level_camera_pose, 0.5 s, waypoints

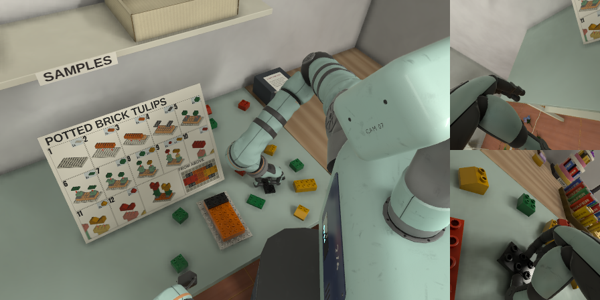R 167 872 629, 0 100 0, 98 0 18, 17, tips 14 17 91, 15 57 92, 5 37 58. L -138 644 154, 0 100 0, 99 0 -16, 81, tips 13 10 103, 18 -89 104, 3 -90 105. Base. Camera 1630, 3 75 66, 100 -4 0
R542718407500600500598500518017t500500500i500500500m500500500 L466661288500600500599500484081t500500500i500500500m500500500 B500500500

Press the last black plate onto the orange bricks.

R542717407500600500598500518002t501514494i503484491m500500497
